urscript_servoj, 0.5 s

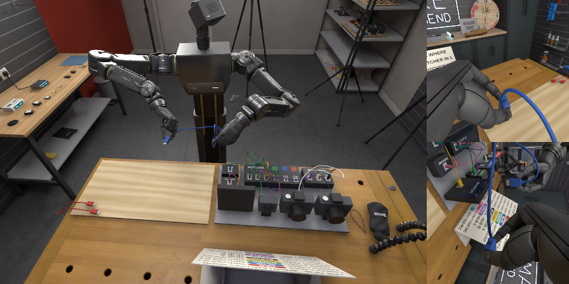R joints 125 55 -122 126 55 -34 2, 534 -141 315, 71 -14 -69, 22 97 3, 7, tips 13 25 105, 13 52 105, 6 37 53, -9 36 47, -18 35 42. L joints 61 38 -44 99 82 -61 39, 564 48 321, -15 -66 -74, -94 34 -11, 7, tips 13 -25 104, 13 -52 105, 6 -38 53, -9 -35 47, -18 -35 43. Torso joints 845. Base. Camera 1230 70 925, -73 -3 -68, -1 100 -4
servoj([2.1752, 0.9552, -2.1292, 2.1915, 0.9522, -0.5863, 0.0421]) # right
rq_move(232) # right
set_thumb([0.013, 0.025, 0.105]) # right
set_index([0.013, 0.052, 0.105]) # right
set_middle([0.006, 0.037, 0.053]) # right
set_ring([-0.009, 0.036, 0.047]) # right
set_little([-0.018, 0.035, 0.042]) # right
servoj([1.0728, 0.6665, -0.7710, 1.7296, 1.4268, -1.0646, 0.6876]) # left
rq_move(232) # left
set_thumb([0.013, -0.025, 0.104]) # left
set_index([0.013, -0.052, 0.105]) # left
set_middle([0.006, -0.038, 0.053]) # left
set_ring([-0.009, -0.035, 0.047]) # left
set_little([-0.018, -0.035, 0.043]) # left
set_torso([0.845])
set_base([0.000, 0.000, 0.0000])

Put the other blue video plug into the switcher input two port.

servoj([2.1825, 0.9761, -2.1344, 2.2034, 0.9544, -0.5842, 0.0321]) # right
rq_move(255) # right
set_thumb([0.015, 0.043, 0.098]) # right
set_index([0.016, 0.034, 0.098]) # right
servoj([1.0775, 0.6616, -0.7763, 1.7412, 1.4131, -1.0664, 0.7068]) # left
rq_move(255) # left
set_thumb([0.015, -0.045, 0.097]) # left
set_index([0.016, -0.034, 0.098]) # left
set_middle([0.005, -0.038, 0.053]) # left
set_little([-0.018, -0.035, 0.042]) # left
set_base([0.015, 0.126, 0.1946])
